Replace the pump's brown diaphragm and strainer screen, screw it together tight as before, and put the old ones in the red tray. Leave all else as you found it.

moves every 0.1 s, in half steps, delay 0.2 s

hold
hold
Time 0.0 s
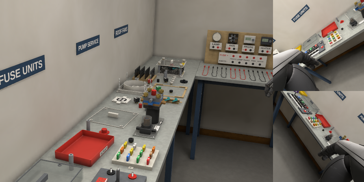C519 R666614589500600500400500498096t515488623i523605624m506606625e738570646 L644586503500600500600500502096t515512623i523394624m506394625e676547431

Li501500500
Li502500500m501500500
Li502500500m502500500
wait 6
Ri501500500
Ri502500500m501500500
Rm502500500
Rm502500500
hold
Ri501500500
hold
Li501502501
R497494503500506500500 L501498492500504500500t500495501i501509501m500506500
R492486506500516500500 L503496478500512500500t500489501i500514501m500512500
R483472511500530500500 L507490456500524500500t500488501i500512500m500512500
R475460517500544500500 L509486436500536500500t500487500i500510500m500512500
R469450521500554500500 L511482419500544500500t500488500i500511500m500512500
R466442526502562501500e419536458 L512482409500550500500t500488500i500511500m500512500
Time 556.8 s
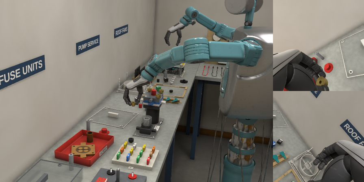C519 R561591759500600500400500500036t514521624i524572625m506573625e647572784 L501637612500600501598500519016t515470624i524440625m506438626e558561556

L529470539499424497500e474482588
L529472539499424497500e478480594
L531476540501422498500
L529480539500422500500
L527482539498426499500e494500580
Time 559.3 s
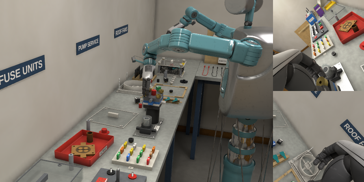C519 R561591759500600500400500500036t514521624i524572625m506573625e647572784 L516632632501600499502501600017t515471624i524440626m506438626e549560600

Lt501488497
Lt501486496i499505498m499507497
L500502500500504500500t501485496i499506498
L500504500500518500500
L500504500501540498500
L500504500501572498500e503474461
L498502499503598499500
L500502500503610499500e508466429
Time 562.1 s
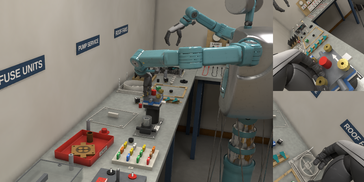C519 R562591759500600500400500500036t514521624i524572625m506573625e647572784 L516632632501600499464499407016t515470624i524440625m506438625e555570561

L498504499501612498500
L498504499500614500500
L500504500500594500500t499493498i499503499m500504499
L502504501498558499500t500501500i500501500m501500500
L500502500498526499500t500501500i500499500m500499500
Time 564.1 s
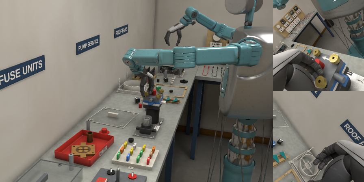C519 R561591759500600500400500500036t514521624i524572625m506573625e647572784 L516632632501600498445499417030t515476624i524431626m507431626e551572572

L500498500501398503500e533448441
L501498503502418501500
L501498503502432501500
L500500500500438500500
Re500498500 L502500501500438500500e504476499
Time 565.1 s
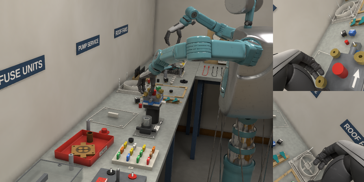C519 R561591759500600500400500500036t514521624i524572625m506573625e647572784 L517632632502600499576498435030t515476624i524431626m506431625e561559552

L497500503499392502500
L497500501499386502500e461500588
L497500501497384501500
L497500501497384501500
L499502502497384501500e478516600
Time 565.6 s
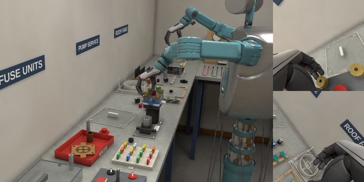C519 R561591759500600500400500500036t514521624i524572625m506573625e647572784 L517632632501600500598499521030t515476624i524431626m506431625e554562566

L500504500498384499500e486510597
L500502500498386499500e494490593
L500502500498390499500t500498500i500503500m500501500e501474591
L499498502497420501500t500495500i500506500m500504500
L499498502499456502500e502498532
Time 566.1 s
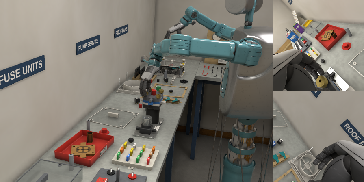C519 R561591759500600500400500500036t514521624i524572625m506573625e647572784 L516632632502600500531500595030t515476624i524431626m506431625e549564591

L501502498500484500500t500495500i500505500m500504501
Lt500496500i500500499m500504500
Lt500501500i500502500m500499500
Lt500496499i499504499m500501499
Lt501492498i499507499m500503499
L500500500500520500500t500495499i499504499m500502499
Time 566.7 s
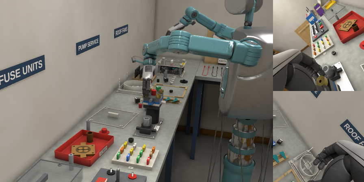C519 R561591759500600500400500500036t514521624i524572625m506573625e647572784 L516632632501600499502501600020t515471624i524436626m506435625e549562599

L500500500500564500500t500495498
L500500500502600501500t500494498i499505498m500502499e503464448
L502500501503614499500t500492498m500503499
L502498501501614498500t501491498i499506499
L502500501501614498500t501489497i499506498m500504498e513474413
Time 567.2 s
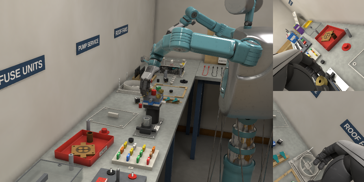C519 R561591759500600500400500500036t514521624i524572625m506573625e647572784 L516632632501600499550500586018t515469624i524437625m506436624e549558593

L500500500503614499500t500488497i499507498
L503500499503614499500
L503500499503616499500m500504499e532516395
L501500498501616498500
L501500498501604498500
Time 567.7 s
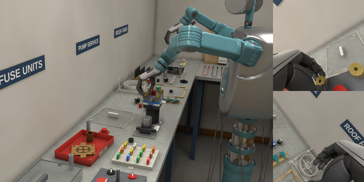C519 R561591759500600500400500500036t514521624i524572625m506573625e647572784 L517632632501600499600499500016t515468624i524438625m506436624e554553570

L500500500503584499500
L500500500503568499500e512490485
L500500500503562499500
L500500500500560500500e501506496
L498500499500558500500e499540489
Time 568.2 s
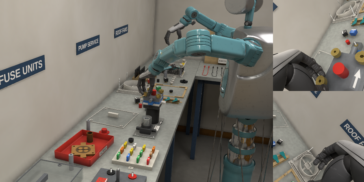C519 R561591759500600500400500500036t514521624i524572625m506573625e647572784 L517632632502600499569498428016t515468624i524437625m506436625e560554555

L498500499500558500500t501492497i499506498
L498500499500558500500t501493498i499505499m500503499
L500500500500568500500t500491497i499506498m500504499
L500500500502584501500t500489497
L500500500503596499500i499507498
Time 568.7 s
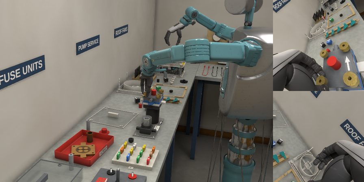C519 R561591759500600500400500500036t514521624i524572625m506573625e647573784 L516632632501600498523498403017t516469624i524437626m506436624e560562553

L500500500503606499500e464528581
L500500500500612500500m500505498
L499500502500616500500
L499502502500616500500
L500500500500616500500e483506636
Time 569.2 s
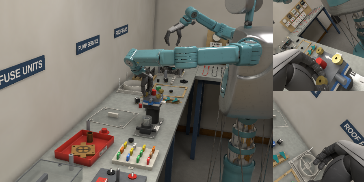C519 R561591759500600500400500500036t514521624i524572625m506573625e647572784 L516632632501600500437500423016t516469624i524438625m506437625e552571569

L500500500500606500500t499493498i499504499m500503499
L500500500497572501500t499498500i500501500m500499500
L500500500497536503500t500501500i500499500m500499500
L500500500i500498500m500498500
Lt499501500i500498500m500497500
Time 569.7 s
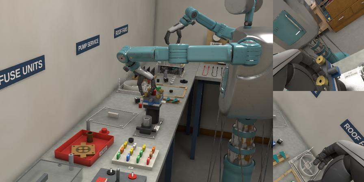C519 R561591759500600500400500500036t514521624i524572625m506573625e647572784 L516632632502600501400502495018t516470624i525438626m506437624e549574599

Lt499502500i500497500m500497500
Lt499504500i500496500m500497500
hold
Li500497500
L498500499500484500500m500499501
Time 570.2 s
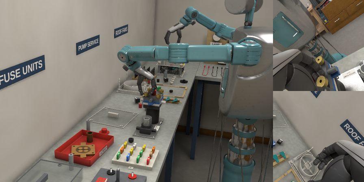C519 R561591759500600500400500500036t514521624i524572625m506573625e647572784 L516632632501600500400501498026t516474624i525433626m506433624e549574600

L499500497500440500500i499498500m500499501e494494443
L501500498499402502500i499499500
L502498501499386502500m500497500
L502496507500384500500e521488370
L502498507498384499500m499497500
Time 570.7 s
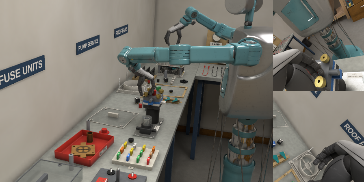C519 R561591759500600500400500500036t514521624i524572625m506573625e647572784 L516632631500600499412500452028t516475624i524431626m507433625e549573588

L502496501499384502500
L501498496501386503500m500500501e542470402
L501498498501394503500m500501500e536450432
L499500502500414500500
L501498503502430501500e517448482
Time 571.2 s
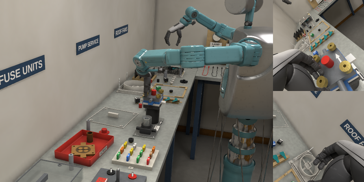C519 R561591759500600500400500500036t514521624i524572625m506573625e647572784 L516632632501600498497498400030t516475624i524431626m506430626e556568558

L500500500500438500500
L500500500500440500500e506462502
L502502501500440500500e502498494
Re500502500 L501500503500440500500e501518492
L497498501500438500500e497530497
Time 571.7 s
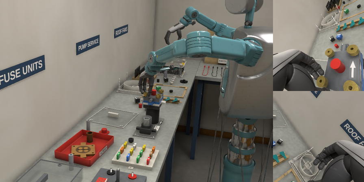C519 R562591759500600500400500500036t514521624i524572625m506573625e647572784 L517632632501600499555498417030t516475624i524431626m506431625e560555554

L497498501499424502500e489544507
L497500501499402502500
L497498501499388502500
L497498501499384502500
L497500501497384501500e462504599
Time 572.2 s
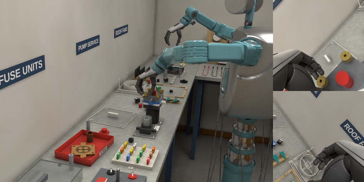C519 R561591759500600500400500500036t514521624i524572625m506573625e647572784 L517632632502600499596498473030t516475624i524431626m506431625e558563555

L497502501497384501500e467496609
L499504502497384501500
L500504500497384501500e483506600
L500504500498384499500e492486599
L500502500498386499500i500501500e499472597
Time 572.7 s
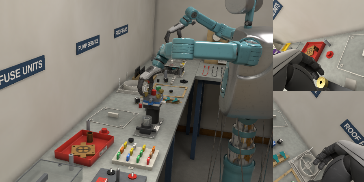C519 R561591759500600500400500500036t514521624i524572625m506573625e647572784 L516632632501600500571499570030t516475624i524431626m506431625e550565579

L499498502497410501500t500495500i500505500m500505500e503482573
L500498500497448501500i500505500e503492541
L498500499500478500500t500495500i500506500m500505500
Lt499496500i500505500m500505500
Lt500497499i500502499m500502499
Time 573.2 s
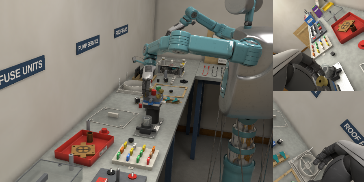C519 R561591759500600500400500500036t514521624i524572625m506573625e647572784 L516632632501600499503501600021t516471624i524435626m506435625e549562599

L500500500500500500500t501492497i499503498m500503498
Lt501487496i499505498m500506497
L500500500500510500500
L500500500500552500500t501490497
L500500500500592500500t501492498i500503499m500505498e504462453
L501500498502612501500t500493498
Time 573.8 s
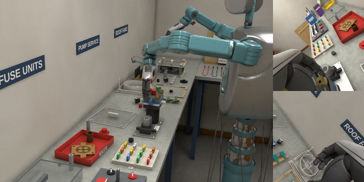C519 R561591759500600500400500500036t514521624i524572625m506573625e647572784 L516632632501600499504501600017t516469624i523438625m507436625e549561599

L501500498503614499500t499491497i499503499
L501500498501614498500t499489497i499504499m499505498e513474413
L501500498501614498500t499487496m499506498
L503500499503614499500
L501500496503616499500e529518390
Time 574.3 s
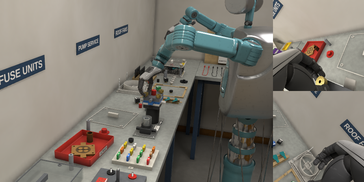C519 R561591759500600500400500500036t514521624i524572625m506573625e647572784 L516632633501600499583500555016t517469624i523439625m506437624e551553582

L499500496503616499500t498489497i499505499
L499500496503610499500e534506425
L499500496503590499500
L499502497502570501500
L497502497501560498500
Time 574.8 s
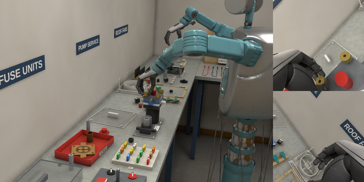C519 R561591759500600500400500500036t514521624i524572625m506573625e647572784 L517632632502600499590498456016t517468624i523438625m506437625e558555558

Re502500501 L497500497501556498500e503506492
L497502497500556500500e500534487
L497502497500558500500e499556485
L495500496501558498500
L495500496501564498500
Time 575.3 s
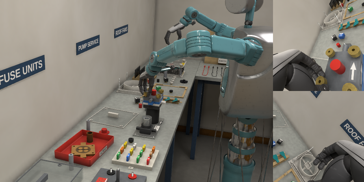C519 R562591759500600500400500500036t514521624i524572625m506573625e648572784 L517632632501600499551499414016t516468624i523438625m506436625e560556554

L497502497501578498500
L496502499501592498500t497489497
L494502498501602496500
L496502499501610496500e459526600
L496502501501614498500
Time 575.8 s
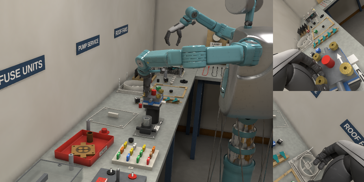C519 R562591759500600500400500500036t514521624i524572625m506573625e647572784 L516632632500600498487498401016t517468624i523438625m506436625e557569558

L496502501501616498500
L497502501501616498500e482508640
L497502501501612498500t497492497i500505498m500506498
L499502502498582499500t499497499i500502499m500502499
L501500503498544499500t500501500i499500500m500500499
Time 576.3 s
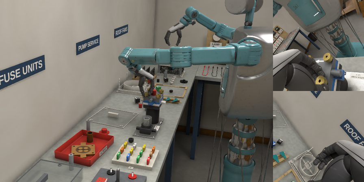C519 R561591759500600501400500500036t514521624i524572625m506573625e647572784 L516632632501600500409501459015t517467624i523437625m505437625e549574587

L499500502498516499500t500501500i499499500m500499500
L499500502498504499500t499502500i500498500m500498500
Lt499502500i500498500m500498500
Lt499505500i500495500m500496500
hold
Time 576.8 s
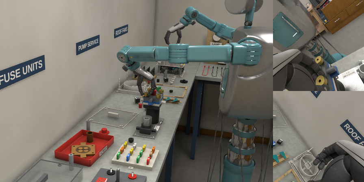C519 R561591759500600500400500500036t514521624i524572625m506573625e647572784 L516632632501600500400501498020t517470624i523436625m506434625e549574601

Lt499504500m501498500
L501500498500480500500
L501500498499436502500
L501500498499400502500e499492386
L502498501500386500500
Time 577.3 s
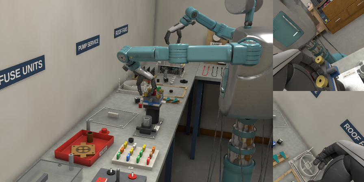C519 R561591759500600500400500500036t514521624i524572625m506573625e647572784 L516632632501600499400501493029t516475624i523431625m506431625e549574599

L502496507500384500500e521486372
L501498511499382502500
L501498503499384502500m499500500
L501498496499386502500e540466408
L501500498500396500500e535452434
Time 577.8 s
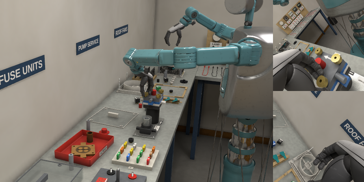C519 R561591759500600500400500500036t514521624i524572625m506573625e647572784 L516632632501600498450499413030t516475624i523431625m507431625e552572568

L501500503502414501500
L501500503502430501500e514452484
L500498500502436501500
Re498504499 L500498500500438500500e508474496
L501500503500438500500e505510491
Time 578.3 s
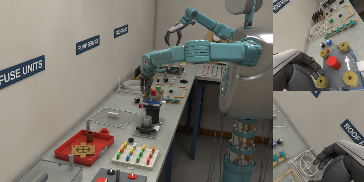C519 R561591759500600500400500500036t514521624i524572625m506573625e647573784 L516632632501600499533498405030t515476624i523431625m506430625e560561553

L499502502500436500500e501526492
L498500499500432500500
L497498501499418502500
L497500503499402502500
L497500503499392502500
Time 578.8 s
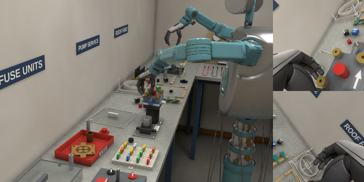C519 R561591759500600500400500500036t514521624i524572625m506573625e647573784 L517632632502600499579498438030t515476624i523431625m506430625e560561552

L497498501497386501500
L497500501497384501500e463508597
Re502496501 L499502502497384501500
L500502500497384501500
L502502501498384499500e485506599
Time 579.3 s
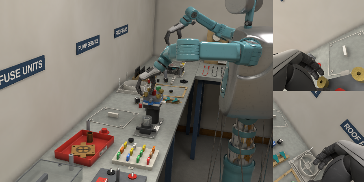C519 R561591759500600500400500500036t514521624i524572625m506573625e647573784 L516632632501600500596499529030t515476624i523431625m506430625e552564570

L502506501498384499500e493480601
L499502502497388501500i500501500m500501500e499474595
L497498501497416501500t500496500i500505500m500505500e503486565
L500498500500454500500e503490535
L501500498500482500500i500505500m500505500
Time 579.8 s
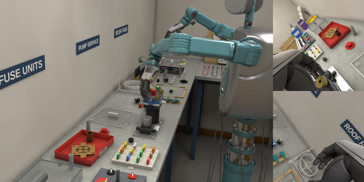C519 R561591759500600500400500500036t514521624i524572625m506573625e647573784 L516633632501600499523500597030t515476624i523431625m506431625e549563595

Lt500497500i500504500m500505500
Lt499497500
Lt500499500i500501500m500501500
Lt500494499i500503499m500502499
L499500502500518500500t501489497i499506498m500505497
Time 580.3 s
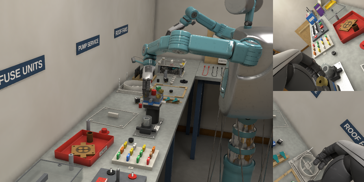C519 R561591759500600500400500500036t514521624i524572625m506573625e647573784 L516632632501600499501501600019t515472624i524437626m506437626e549561599

L499502502500560500500t501487496i499507498m500506497
L500500500502596501500t501487496i499508497m500508497
L500500500503612499500e506464428
L500500500501616498500i499508498
L500500500501616498500e515472414
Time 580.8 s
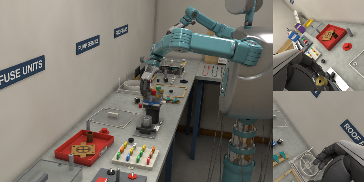C519 R561591759500600500400500500036t514521624i524572625m506573625e647573784 L516633632501600499548500588016t516470624i524438625m506438625e549558593

L500500500503614499500m500506498
L503500499503614499500
L503500499503614499500
L503502499501614498500
L503502499501606498500
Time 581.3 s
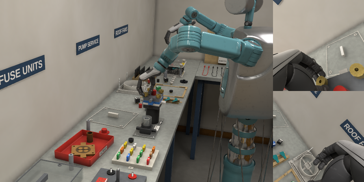C519 R561591759500600500400500500036t514521624i524572625m506573625e647573784 L516633632501600499600499502016t516470624i524439625m506438625e554553570

L501502498501586498500
L501502498503568499500
L501502498501558498500
L501502498501556498500e503510491
L499502497501558498500e501542485
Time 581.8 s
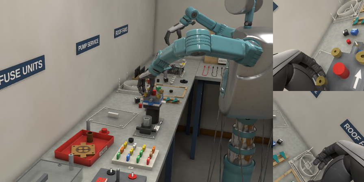C519 R561591759500600500400500500036t514521624i524572625m506573625e647573784 L516633632501600499570499428016t516469624i524438625m506438625e560554555

L499500497501558498500e496562488
L499502497501560498500t499489497
L499502497499568497500t499488496
L499502497501582498500
L499502497501594498500
